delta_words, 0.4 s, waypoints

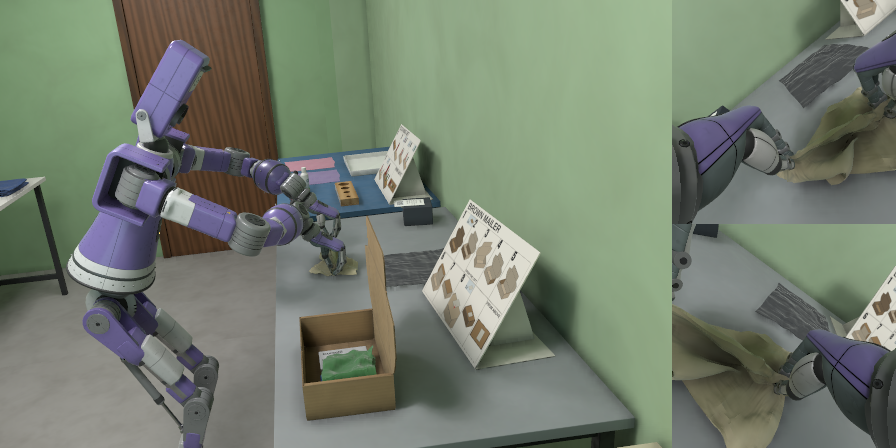R -72 763 1774, 2 100 0, 100 -2 -5, 0, tips 16 38 125, 21 52 126, 8 49 126, -13 47 122. L -82 718 1947, 4 100 0, -100 4 0, 0, tips 16 -38 125, 21 -51 126, 6 -48 126, -12 -47 122. Base. Camera 779, -3 33 95, 100 9 0

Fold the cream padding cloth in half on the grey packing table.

R right 1 up 22 ccw 1 tipright 1 open 1t503534483i498480491m497489494r500500500 L right 1 up 10 ccw 1t502466483i498519491m499510494r500500500 B500500500
